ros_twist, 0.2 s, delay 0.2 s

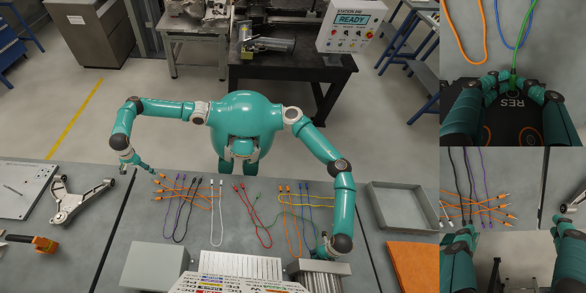R 343 -502 1083, -1 0 -100, 0 -100 0, 126, tips 0 -75 146, 12 74 147, -12 74 147. L 621 367 883, 7 -1 -100, 3 100 -1, 8, tips 0 13 145, 12 -12 146, -12 -11 146. Base. Camera 825 -68 1972, -60 -5 -80, -8 100 0

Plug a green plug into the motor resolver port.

right_twist: {linear: {x: 0.000, y: 0.000, z: 0.000}, angular: {x: 0.00, y: 0.00, z: 0.00}}
right_gripper: {position: 0.126}
right_thumb: {thumb_x: 0.000, thumb_y: 0.000, thumb_z: 0.000}
right_index: {index_x: 0.000, index_y: 0.000, index_z: 0.000}
right_middle: {middle_x: 0.000, middle_y: 0.000, middle_z: 0.000}
left_twist: {linear: {x: 0.020, y: -0.005, z: -0.001}, angular: {x: 0.00, y: 0.00, z: 0.00}}
left_gripper: {position: 0.000}
left_thumb: {thumb_x: 0.000, thumb_y: 0.000, thumb_z: 0.000}
left_index: {index_x: 0.000, index_y: 0.000, index_z: 0.000}
left_middle: {middle_x: 0.000, middle_y: 0.000, middle_z: 0.000}
cmd_vel: {linear: {x: 0.000, y: 0.000}, angular: {z: 0.00}}
